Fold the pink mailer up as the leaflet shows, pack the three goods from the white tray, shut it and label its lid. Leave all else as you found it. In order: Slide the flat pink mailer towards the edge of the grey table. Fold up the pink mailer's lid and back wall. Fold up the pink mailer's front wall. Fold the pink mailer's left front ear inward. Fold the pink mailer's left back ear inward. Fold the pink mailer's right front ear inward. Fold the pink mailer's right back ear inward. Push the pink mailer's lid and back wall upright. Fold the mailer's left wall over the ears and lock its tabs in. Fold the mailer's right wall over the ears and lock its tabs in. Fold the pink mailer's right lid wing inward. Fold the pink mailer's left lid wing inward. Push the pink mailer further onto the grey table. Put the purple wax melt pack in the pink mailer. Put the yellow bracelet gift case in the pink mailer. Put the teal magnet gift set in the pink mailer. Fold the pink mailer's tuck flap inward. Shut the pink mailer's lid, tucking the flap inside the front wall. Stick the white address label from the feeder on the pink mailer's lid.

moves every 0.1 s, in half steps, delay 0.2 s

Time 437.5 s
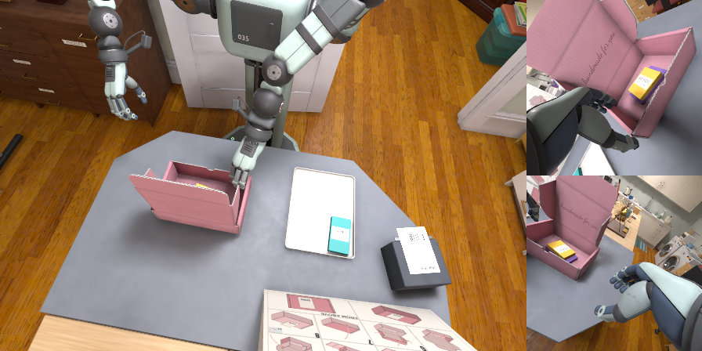C562 R425647375533594490471500404045t513511604i517568605m503568605r489569602e392583466 L500662336500600499551500586068t513501604i517420605m504421605r490420602e553565380

L629494472499564502500
L622492457500570500500
L611492430500576500500
L598494418498574499500
L580496424498566499500
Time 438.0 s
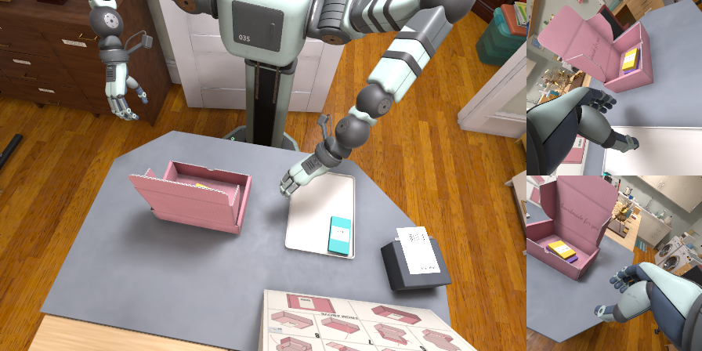C562 R425647375533594490471500404045t513511604i517568605m503568605r489569602e391583466 L534661325500600500591500542068t513501604i517420605m504421605r490420602e591573382

L572496431500562500500
L569518443500550500500
L571546453500536500500
L559548465500526500500
L530526485
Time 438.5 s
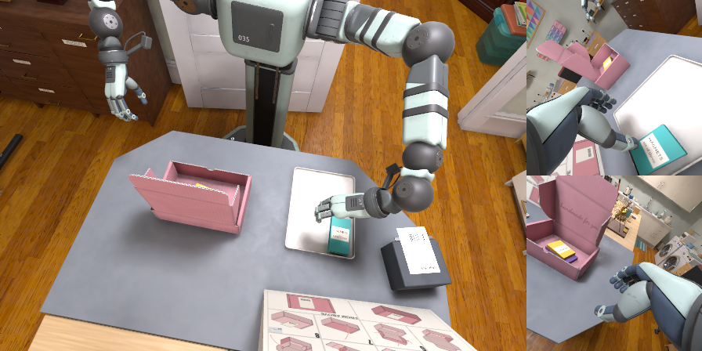C562 R425647374533594490471500404045t513511604i517568605m503568605r489569602e391583466 L556664306500600500599500486068t513501604i517420605m504421605r490420602e588589370

hold
hold
hold
hold
hold
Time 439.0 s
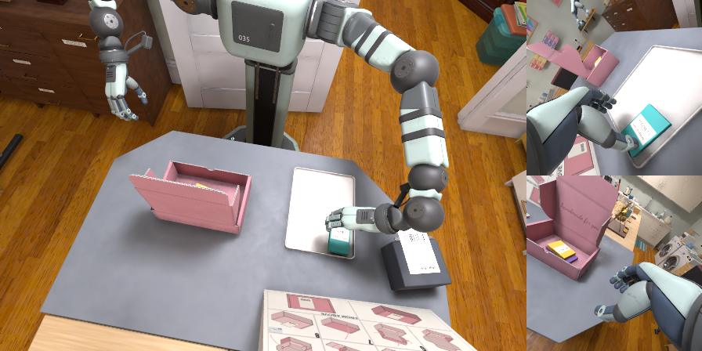C562 R425647375533594490471500404045t513511604i517568605m503568605r489569602e391583466 L562669303500600500598500478068t513501604i517420605m504421605r490420602e586602365

hold
hold
hold
L513526510t500503500i500497500m500497500r500497500
L523552516500498500500
L520558514500496500500
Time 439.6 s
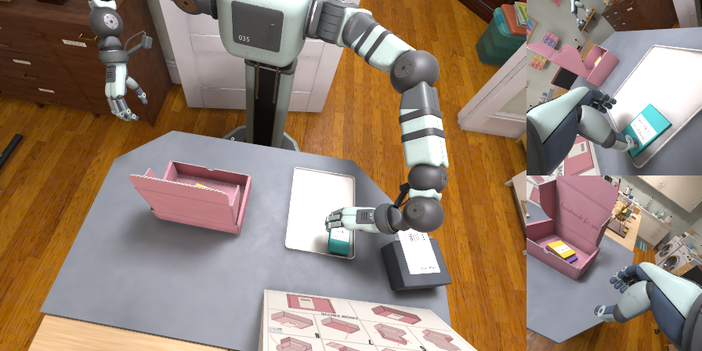C562 R425647375533594490471500404045t513511604i517568605m503568605r489569602e391583466 L562670303500600500598500478068t513501604i517420605m504421605r490420602e586601365

L509550508
L502538504
L499526502
L498514503
hold
